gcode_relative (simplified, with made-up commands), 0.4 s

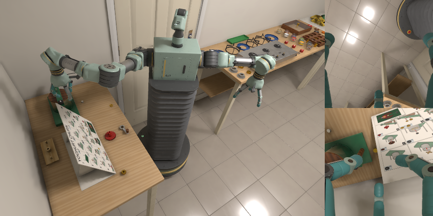R 269 -610 306, 0 0 -100, 95 -32 0, 60, tips 0 -38 147, 33 19 147, -33 19 147. L 235 444 286, 1 0 -100, 0 -100 1, 142, tips 0 82 147, 71 -41 147, -71 -41 147. Base. Camera 1100 -182 1113, -67 9 -73, 5 100 7

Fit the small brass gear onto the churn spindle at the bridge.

T1 G91 G1 X9.4 Y-5.4 Z-5.1 A0.2 B0.4 C0.0 S60.3
T2 G91 G1 X9.7 Y-5.9 Z-0.4 A0.2 B0.4 C0.0 S142.1
M100 (base) -22.5 7.6 3.8
